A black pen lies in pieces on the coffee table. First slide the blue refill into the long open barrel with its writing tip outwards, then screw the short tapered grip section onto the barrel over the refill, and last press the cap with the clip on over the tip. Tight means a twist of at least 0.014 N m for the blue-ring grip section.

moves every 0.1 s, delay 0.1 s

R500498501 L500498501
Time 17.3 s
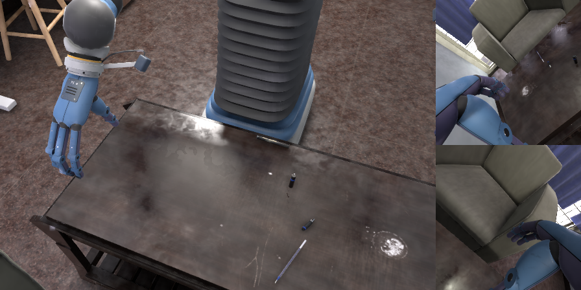C550 R436641365500600500464500407116t515473639i523611642m506611642r489611637e413635497 L620640391500600500537500593116t515527639i523389642m506389642r489389637e705627501

hold
Lr500512501
Lr499550491
Li501500500r500572464
Lr502560437
Lr502527446
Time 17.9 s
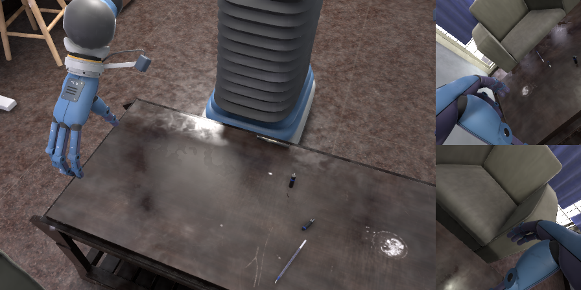C550 R437641365500600500464500407116t515473639i523611642m506611642r489611637e413635497 L620640391500600500536500593116t515527639i524389642m506389642r489455613e705627501

hold
Lr501500492
hold
hold
Rr500488501
Rr499450491
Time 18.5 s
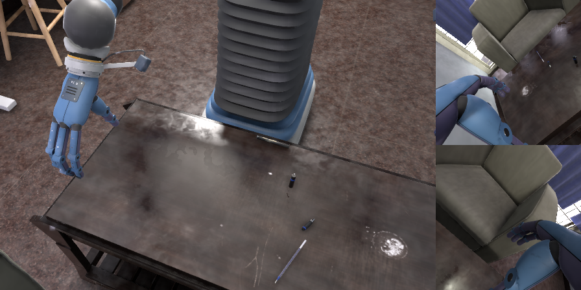C550 R436641365500600500464500407116t515473639i523611642m506611642r489611637e413635497 L620640391500600500536500593116t515527639i524389642m506389642r491469571e705627501

Ri501500500r500428464
Rr502440437
Rr502473446
hold
Rr501500492
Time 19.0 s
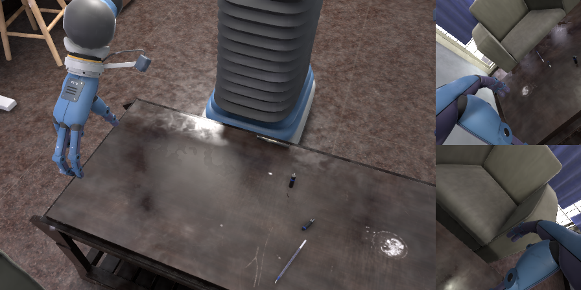C550 R436641365500600500464500407116t515473639i524611642m506611642r490531579e413635497 L620640391500600500536500593116t515527639i524389642m506389642r491469571e705627501

hold
R502500501499500498500t500503501i500496500m500496500 L498499502500502500500t500496501i500504500m500504500
R506502502497500494500t500507502i500493500m500493500 L495500503501505499500t500493502i500507500m500507500
R513507502494501488500t500509502i500491500m500490500 L489504504502510498500t500491502i500510500m500510500
R521513503491501481500t500511502i500490500m500490500 L483507506502516498500t500490502i500510500m500510500
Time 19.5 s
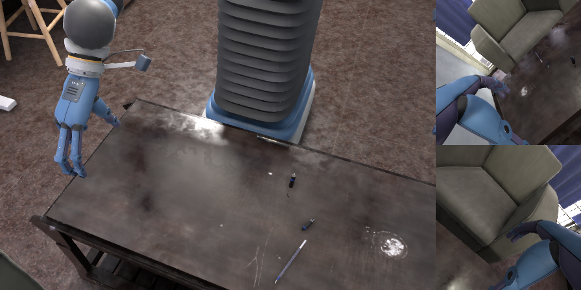C550 R438641365503600499464500407116t515475640i524606642m506607642r491531571e413637498 L619641392500600501539499592116t515524640i524393642m506393642r491469571e705626501

R528518503489501476500t500509503i500490500m500489500 L479510508503521497500t500491503i500510500m500511500
R532520504488501473500t500510502i500489500m500489500 L477511509504524497500t500490501i500510500m500511500
R534521504487502471500t500511500i500489500m500489500 L476511509505525497500t500488500i500511500m500511500
R535522504487502470500t500511499i500489500m500490500 L475511509505525497500t500489499i500511500m500510500
R534523503487502470500i500490500m500490500 L475512510504525498500i500511500m500510500
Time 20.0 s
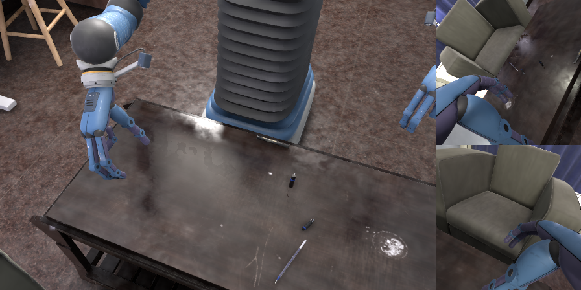C550 R455650365544588480461499408081t515493644i524589642m506589642r491531571e426654510 L609647395507600506570491571081t515506643i524410642m506411642r491469571e708617491

R535524503486502471500t500502500i500490500m500490500e536530530 L475512510503525498500t500495498i500510500m500510500e494495475
R536525503486502471500t500503498i500490500m500489500e523523531 L475512510502526499500t500495498i500510500m500511500
R536524503486501471500t500505499i500489500m500489500e518518528 L475511510501526500500t500495500i500510500m500511500
R535524502487501472500t500505500i500489500m500489500e512513523 L475512510501526500500t500493501i500511500m500511500
R534522502488501473500t500507501i500489500m500489500e515511517 L475512510501526499500t500491501i500511500m500511500
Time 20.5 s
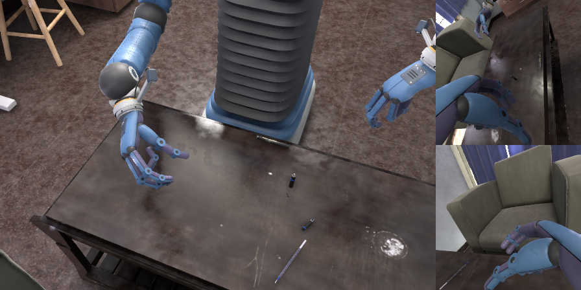C550 R475661366580547463458499409058t515500643i524572642m506572642r491531571e441668526 L596654400514599506594485531055t515498643i524428642m506428642r491469571e706613477

R527518502490502478500t500509501i500494500m500493500e516508511 L475511510501526499500t500490501i500511500m500511500
R519512502494502485500t500511501i500495500m500495500e511505505 L476512511501525500500t500489501i500505500m500505500
R509505501497501492500t500511501i500496500m500496500e504501501 L476512511500525500500t500489501i500504500m500503500
R503502501t500511500e501500499 L476512511500526501500t500489500
Rt500511500 L476511510500526501500t500497500i499504499m500504499r500500499
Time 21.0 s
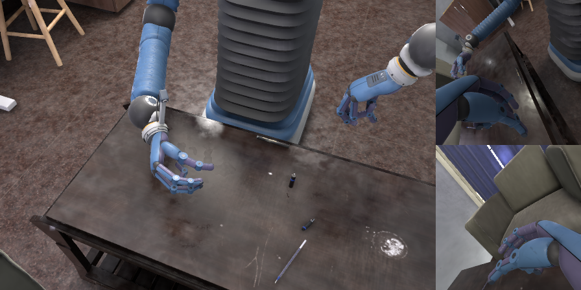C550 R488668366589513456456500410032t515514645i524560642m506560642r491531571e446671532 L584661405517599499598484485027t515483645i524441642m506441642r491469571e696620467

Rt500504500i499497499m500497499r500500499 L476512511500525501500t500486500i498508497m500508496r500499497
Rt500513501i499492498m500493497r500501497 L476512511500525500500t500499500i500499500m501500500r500499500
Rt500501500i500501500m500501500r500501500 L477512511500526500500t500498500i500499501m500499501r500500501
Rt500504500i500500499m500501500r500500501 L477511510500526501500t500503499i501495501m500495502
Rt500496499i500504501m500504502 L477511510500526501500
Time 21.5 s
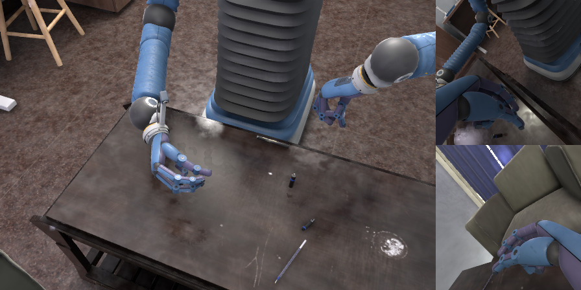C550 R488668366589512456456500410011t515528645i523554641m506554640r491532569e446671532 L571668409514599492580484442015t515474645i523444642m506444641r491468570e684629458

Ri500502501 L476512510501525501500i500499500
L477512510501525501500t500501500
L477512510501526501500
L477511510501526501500
L476511510502525500500e471506481
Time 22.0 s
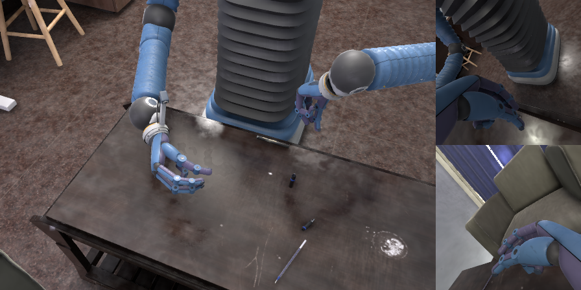C550 R488668366589512456456500410019t515524644i523558642m506558642r491532570e446671532 L559676414507599488545487412017t515474644i523442642m506442642r491468570e670635450

L476512509502525500500e474495473
L476512509503526500500e476486466
L477512509504525500500e474482464
L477511509505525500500e471482465
L476511508505525500500e467482466
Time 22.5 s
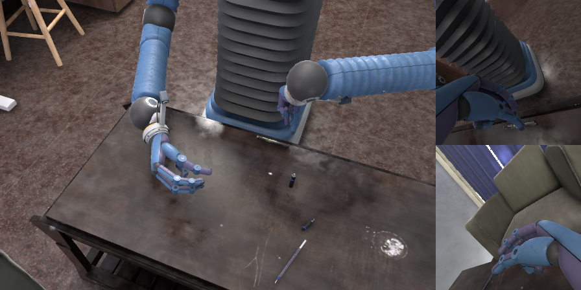C550 R488668366589512456456500410019t515524644i523558642m506558642r491532570e446672532 L546683419501600491501491400018t515475644i523442642m506442642r491468570e657632436

L478511508505523500500e467483469
L481510507504519499500e470485474
L487511505503514499500e476488481
L493514503502508500500e485493489
L497514502
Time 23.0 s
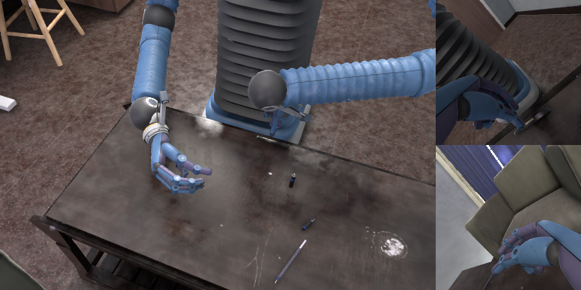C550 R488668366589512456456500410019t515524644i523558642m506558642r491532570e446672532 L536690422500600499464499407018t515475644i523442642m506442642r491468570e642623421

R500498501 L499511501500501500500
L500506501
hold
hold
hold
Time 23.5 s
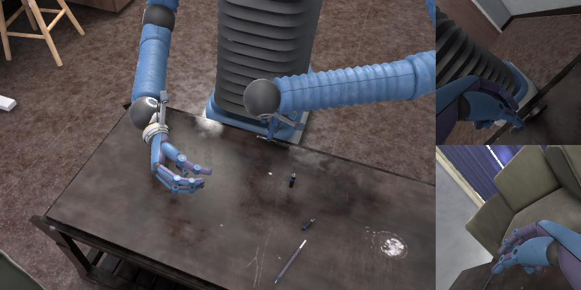C550 R488668366589512456456500410019t515524644i523558642m506558642r491532570e446672532 L535695423500600500461500408018t515475644i523442642m506442642r491468570e640623420

hold
hold
R500497501 L499497501
R500496502
L500497501
R500498501
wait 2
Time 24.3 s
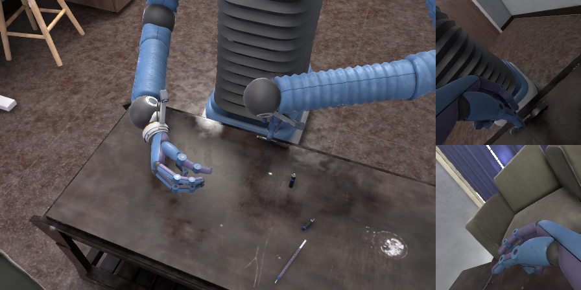C550 R488667366589512456456500410019t515524644i523558642m506558642r491532570e445672532 L535695423500600500461500408018t515475644i523442642m506442642r491468570e640623420

L499506498
L498513496
L498513498
L499508500
hold
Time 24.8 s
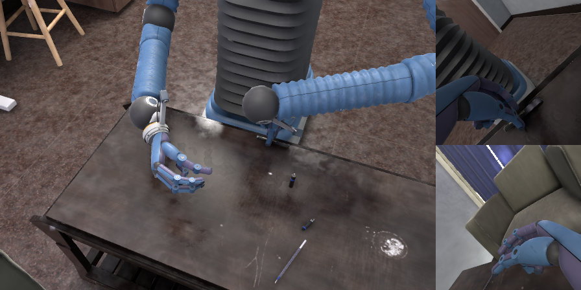C550 R488667366589512456456500410019t515524644i523558642m506558642r491532570e446672532 L535699422500600500461500408018t515475644i523442642m506442642r491468570e639625421

hold
L499499500
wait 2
L500500501t500497500i500502500m500503500
Lt500495499i500504500m500505500
hold
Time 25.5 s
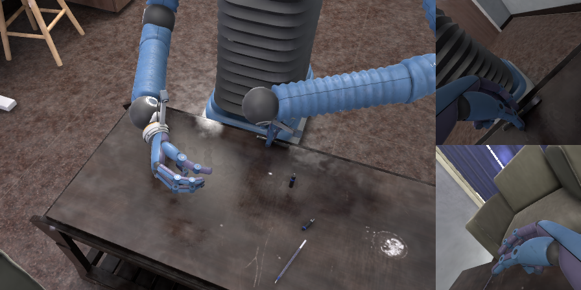C550 R488667366589512456456500410019t515524644i523558642m506558642r491532570e446672532 L535700422500600500461500408016t515474644i523443642m506442642r491468570e639625421

Lt500495499i500504500m500505500
L500500501t499500500i500504500m500502500
Lt500497500i500501500m500501499
Lt500496500i500500499r500500497
Lt500494500i500500499m500502499r500500496
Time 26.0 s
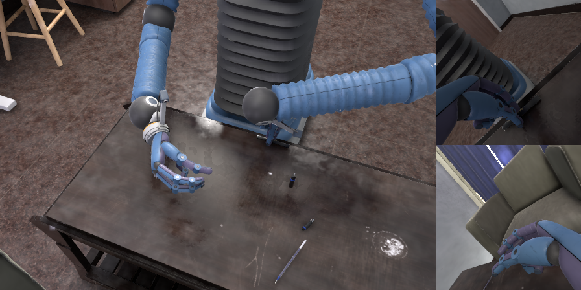C550 R488667366589512456456500410019t515524644i523558642m506558642r491532570e446672532 L535700422500600500461500408008t515470644i524447642m506447642r491468570e639625421

hold
L499499501i500502500r500499497
L500497501
L500495501
L500494500
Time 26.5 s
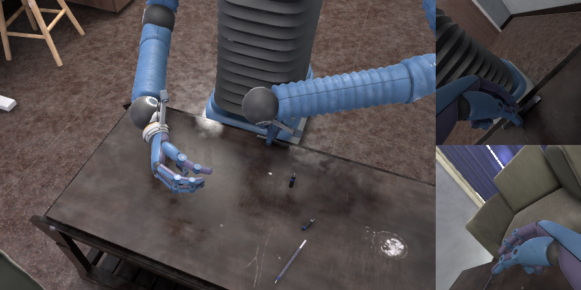C550 R488667366589512456456500410019t515524644i523558642m506558642r491532570e446672532 L535700422500600500461500408007t515468644i524446642m506447642r491467565e639625421

L499489500
L499482500499500500500
L497480498496503500500
L495484494493507499500e491487488
L492490489488511498500e483477480
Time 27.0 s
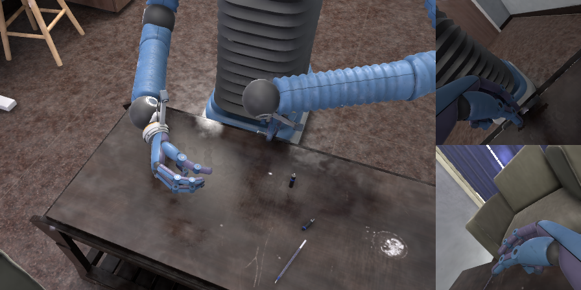C550 R488667366589512456456500410019t515524644i523558642m506558642r491532570e446672532 L534694421500600497459498409007t515468644i524446642m506446642r491467565e639623420

L489492484483515498500e479475478
L487494482480517497500e476475478
L487495481479518497500e474472478
L487494480478519498500t501496500i499502499r500500499e476475481
L488494479478519498500
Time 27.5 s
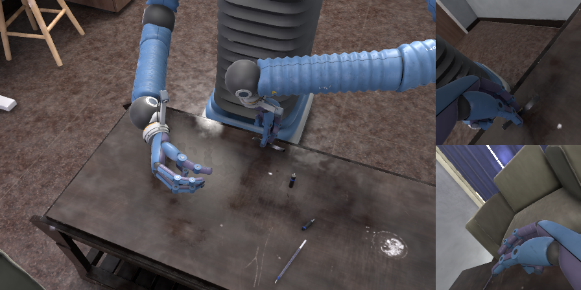C550 R488667366589512456456500410019t515524644i523558642m506558642r491532570e446672532 L529691411500595468437475427007t515468644i524446642m506446642r491467565e629610409

L489496480479518497500
L488494480478518497500
L489495479478518498500
L489496479479519498500
L489496479479519497500
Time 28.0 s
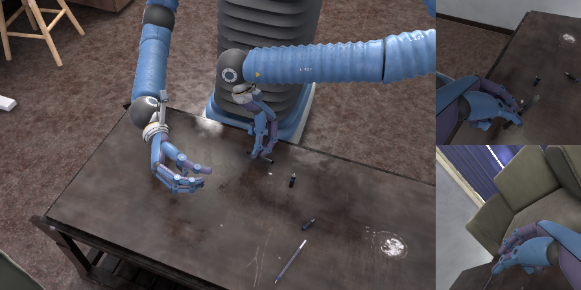C550 R488667366589512456456500410019t515524644i523558642m506558642r491532570e446672532 L522688397487576436416457466007t515468644i523446642m506447642r491467564e619602403

L489497479478519497500
L489497479478518498500
L490497478478518498500
L491497477479518498500e492494497
L490497476479519498500e495496498
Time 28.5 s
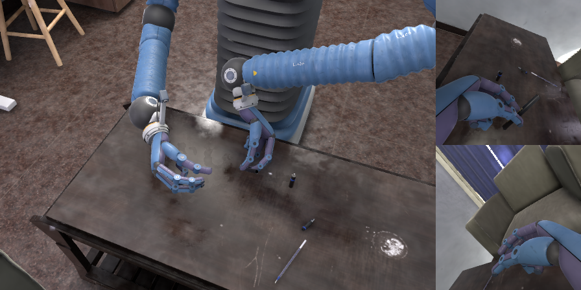C550 R488667366589512456456500410019t515524644i523558642m506558642r491532570e446672532 L515685385465548420411457513007t515468644i523446642m506447642r491467564e613596400

L490497476479519498500
L490497475478519497500e493495498
R501498500 L490496474478518498500e501504502
R504500499e495497496 L491497475479518498500e511514506
R507501498e489495494 L492498475480518498500e516519508
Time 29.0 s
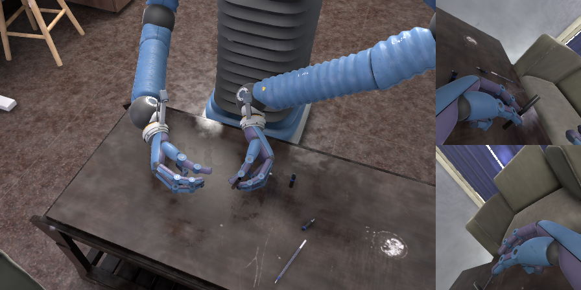C550 R488667366589512456456500410019t515524644i523558642m506558642r491532570e446671532 L508683371439520423421475556007t515468644i523446642m506447642r491467564e611593399

R510503496e491495492 L492497476481517498500e512515506
R511503495 L494497481484514498500e508512505
R508502496 L496497487489509499500e506510505
R505500499 L499499493494505499500e504508504
Le501505502
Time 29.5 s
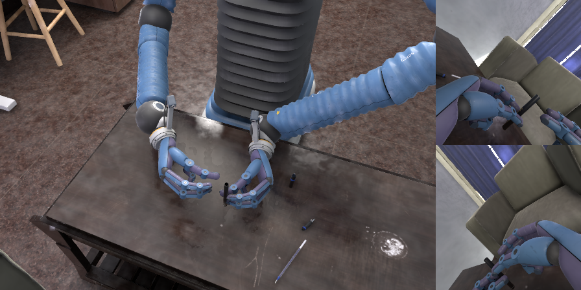C550 R493670363589512456456500410019t515524644i523558642m506558642r491532570e443670529 L503681361421501439439498579007t515468644i523446642m506447642r491467564e617599402

R501499501 L500499500
hold
hold
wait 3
R499498501
hold
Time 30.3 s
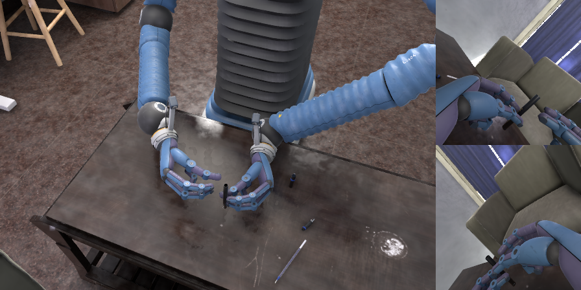C550 R493670363589512456456500410019t515524644i523558642m506558642r491532570e444670529 L503681361420501440440500580007t515468644i523446642m506447642r491467564e617600402

hold
hold
R506499497501500500500
R513501492503500500500
R516501491e498494486
R514501494e489491487
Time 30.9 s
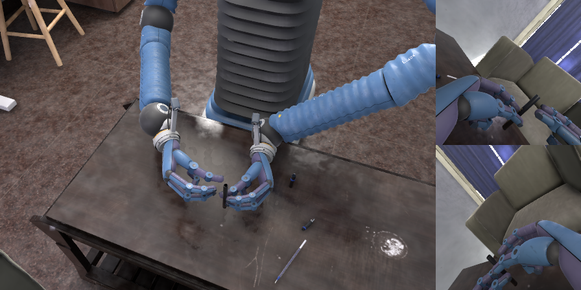C550 R496670362589513457456502410019t515524644i523558642m506558642r491532570e445670527 L503681361420501440440500580007t515468644i523446642m506447642r491467564e617600402

R508500496500500501500
R506499498
hold
R502498500
hold
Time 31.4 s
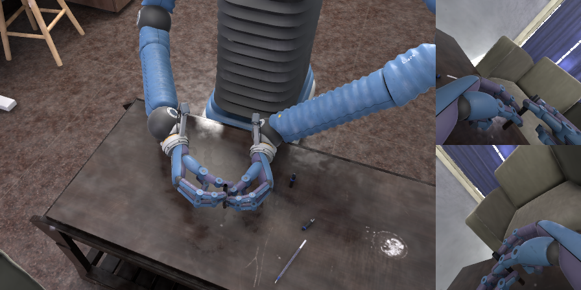C550 R500671359589514457456503410019t515524644i523558642m506558642r491532570e443668524 L503681361420501440440500580007t515468644i523446642m506447642r491467564e617600402

R500497501
hold
hold
Rt500503500i500496500m500496500
Rt500505500i500495500m500495500
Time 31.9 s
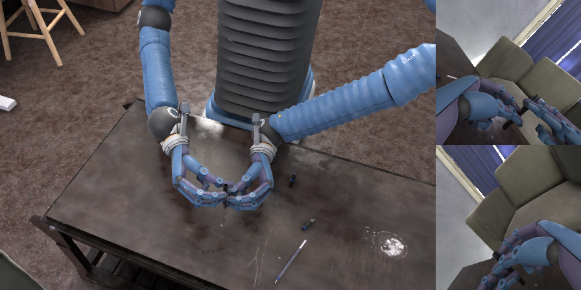C550 R501671359589514457456503410019t515524644i523558642m506558642r491532570e443668524 L503681361420501440440500580007t515468644i523446642m506447642r491467564e617600402

Ri500495500m500495500
Rt500504500i500495500m500495500
R500498501t500499500i500495500m500499500
Rt500501500i500499499m500498499
Rt500506500i499499499m500497498r500500499
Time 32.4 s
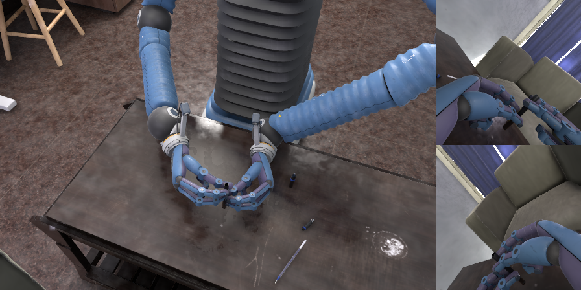C550 R501671359589514457456503410011t515527644i524551643m506553643r491532570e443668524 L503681361420501440440500580007t515468644i523447642m506447642r491467564e617600402

Rt501511500i499498498m500496498r500500496
Rt501512499i499496498m500495497
Ri499495498r500500496
Ri499494498m500494497r500501496
hold
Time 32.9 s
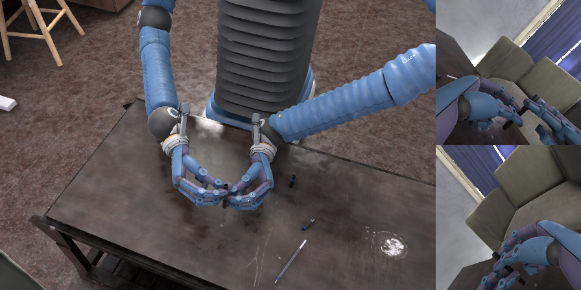C550 R501671359589514457456503410008t515530644i523553642m506553642r491532565e443668524 L503681361420501440440500580007t516468644i523446642m506447642r491467564e617600402

Rr500501497
Rr500501497
hold
Rt501511500i499493497m499493497r500501497 Lt500497500m500501500
Rt501516499i498491496m499491496r500501498 Lt500499500i500501500
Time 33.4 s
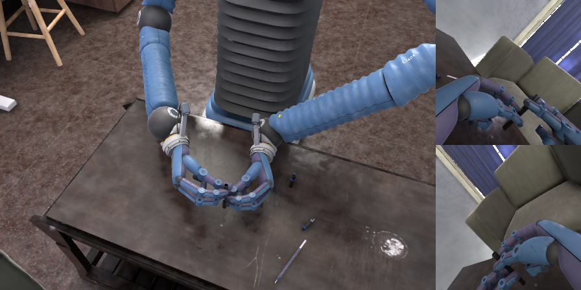C550 R501671359589514457456503410008t515530644i524552642m507553642r491534560e443668524 L503681361420501440440500580007t516468644i523446642m506447642r491467564e617600402

Rr499502498 Lt500501500i500499500m500499500
Rt501518499i498490497m500490496
Rt502518499 Lt500501500i500499500m500499500
Ri498490496 Lt500501500i500498500m500498500
Rm499490495 Lt500503500i500497500m500497500
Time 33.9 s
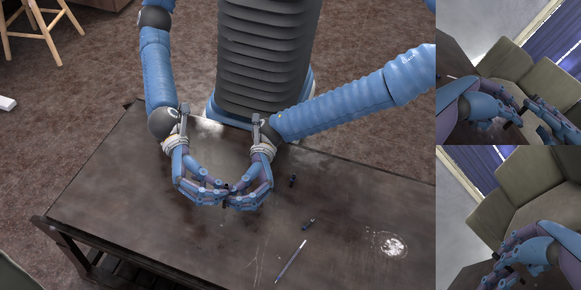C550 R501671359589514457456503410007t515530644i524551643m507552643r490536558e443668524 L503681361420501440440500580010t515470644i523445642m506446642r491467564e617600402

hold
Lt500503500i500499500r500501503
Lr500501505
L500498501r500501505
L503498503r500500503
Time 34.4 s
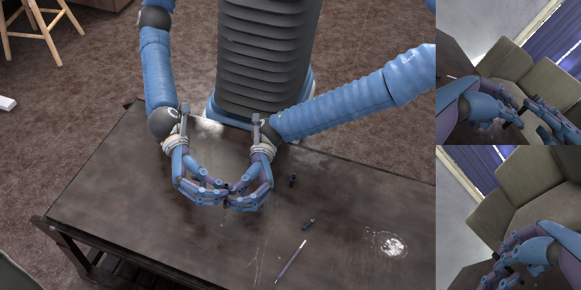C550 R501671359589514457456503410007t515530644i524551643m507552643r490536558e443668524 L503681361420501440440500580015t515473644i523443642m506443642r492468568e617600402

L507498505r500500502
L511498507500499501500
L513498507502497501500
L512499503507494502500
L509499496513489503500
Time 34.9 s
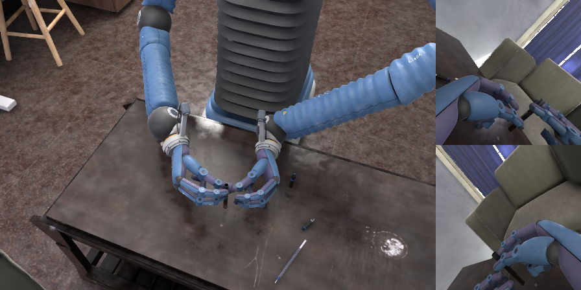C550 R501671359589514457456503410007t515530644i524551643m507552643r490536558e443668524 L508681363422501438438497578015t515473644i523443642m506443642r491469570e621600403

L507500490518485505500
R500499501 L507500487521482506500
R500502501 L508501485523480506500
R500505501 L508500484523480505500
R500511501t503518498 L507499484523480505500
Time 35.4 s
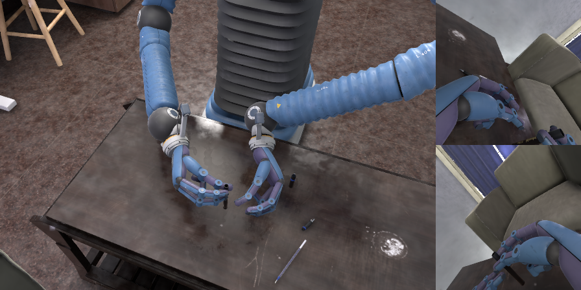C550 R501672359589514457456503410007t515530644i524551643m507552643r490536558e443668524 L514683356442520421420467550015t515473644i523443642m506443642r491469570e625602404

R500516501 L508499484523480506500
R500515501 L508500483524480506500
R500509501 L508500482524480506500
L507498482523480506500
L508499481523480505500
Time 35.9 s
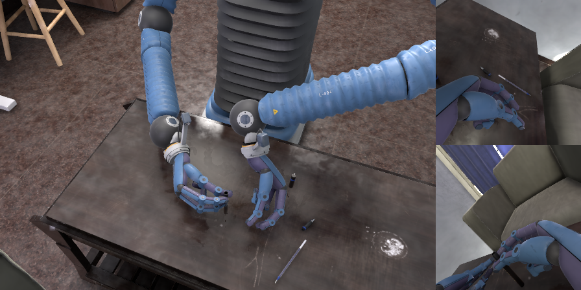C550 R501679359589514457456503410007t516530644i524551643m507552643r490536558e444668524 L519686346468549419416446500015t515473644i523443642m506443642r491469570e625602404

L509499481524480505500
L509499480524480506500
R500498501 L510500480523480506500
L510500480523480506500
L510501480523480506500
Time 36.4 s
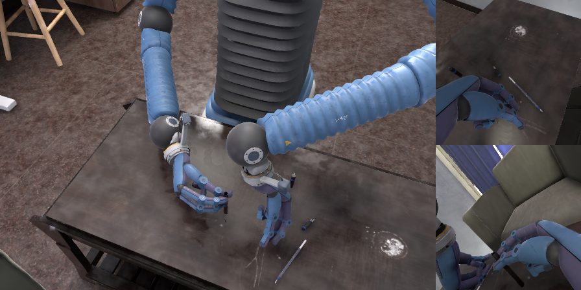C550 R501679359589514457456503410007t516530644i524551643m507552643r490536558e444668524 L525688337488578438431449449015t515473644i523443642m506443642r491469570e621603404

L509500479523480506500
L510501479523480506500
L510501479523481506500
L510501481520483505500
L509502484516485504500
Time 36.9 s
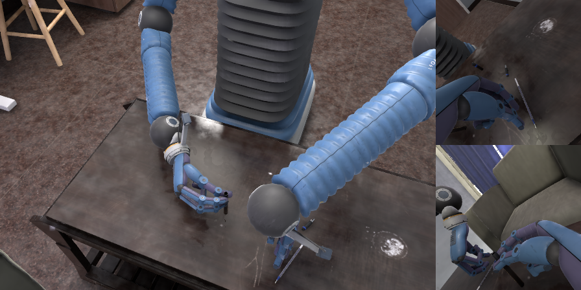C550 R501680359589514457456503410007t516530644i524551643m507552643r490536558e444668524 L531691327494596473461473412015t515473644i523443642m506443642r491469570e609605403

L506505490511490502500
L503509496506495501500
L501509499
L501508501500499500500
hold
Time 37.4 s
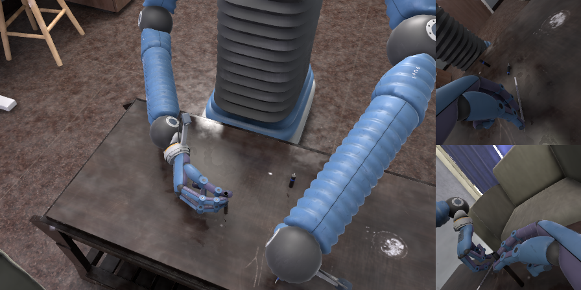C550 R501679359589514457456503410007t516530644i524551643m507552643r490536558e444668524 L534695324493599487474486404015t515473644i523443642m506443642r491469570e596605403

hold
hold
L500498501
hold
L500501500t499497500i500503500m500504500
L499505499t500497500i500501500m500502499
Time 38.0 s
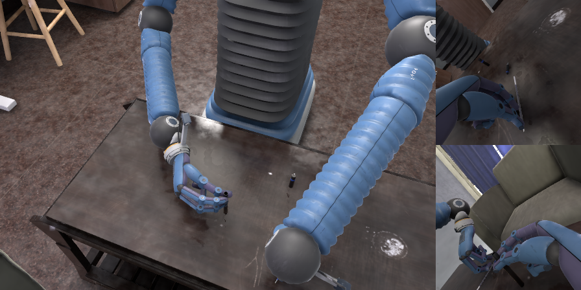C550 R501679359589514457456503410007t516530644i524551643m507552643r490536558e444668524 L533696324493599487474485404015t515473644i523443642m506443642r491469570e595606403

L499508499t500491500i500504499m500504498r500500498
L499507500t500499500i500502500m500501500r500500501
L500503501t500497500i500502500m500502500r500500499
L500500501t500503500m500500501r500500501
hold
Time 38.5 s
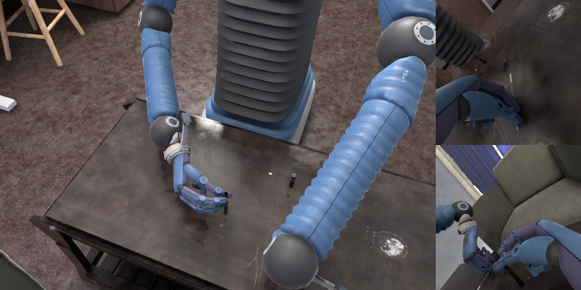C550 R501679359589514457456503410007t516530644i524551643m507552643r490536558e444668524 L533700323493599487474486404005t515468644i523447642m506447642r491469570e592607404

hold
L500500501t500499500m500501500
L500501501t500496499i500503501m500505500
L500502501
L500503501t500496499i501503501m500505500
Lt500495499i501502501m500504500
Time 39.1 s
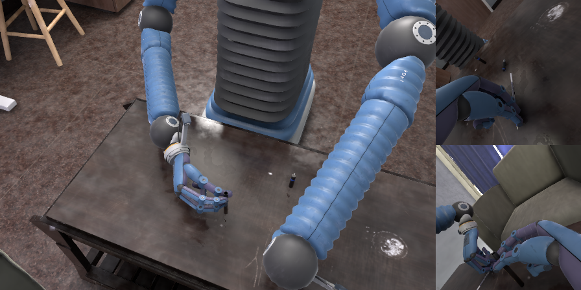C550 R501679359589514457456503410007t516530644i524551643m507552643r490536558e444668524 L533700323493599487474486404000t515466644i523452641m506451642r491469570e591607404

Lt500499500i501500501m500501500
Lt500495500m500501499r500500499
L501503501t500493500i499500500m500502498r500500496
hold
Lr500500496
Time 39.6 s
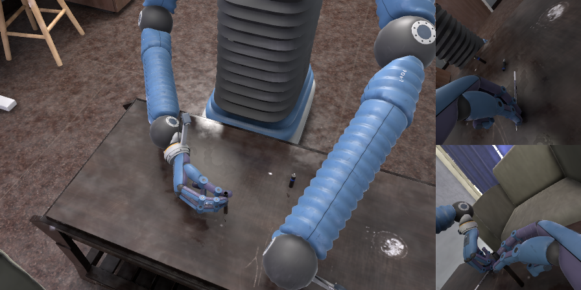C550 R501679359589514457456503410007t516530644i524551643m507552643r490536558e444668524 L533700323493599487474486404000t515465644i523454641m506452642r492468569e590607404

Lt500493499m500503499r500499496
hold
Lr500499497
L500501502
L500498502r500498498
